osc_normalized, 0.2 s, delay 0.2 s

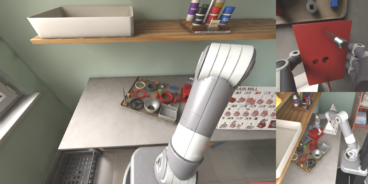R 549 -325 908, 13 -9 -99, 83 -53 16, 110, tips 0 -57 177, 30 73 177, 0 76 176, -30 80 176. Base. Camera 23 151 1504, 68 -3 -74, -4 -100 0

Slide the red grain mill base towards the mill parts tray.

[-0.004, 0.004, 0.000, 0.000, 0.000, 0.000, -0.25, 0.000, 0.000, 0.000, 0.000, 0.000, 0.000, 0.000, 0.000, 0.000, 0.000, 0.000, 0.000, 0.000, 0.000, 0.000]
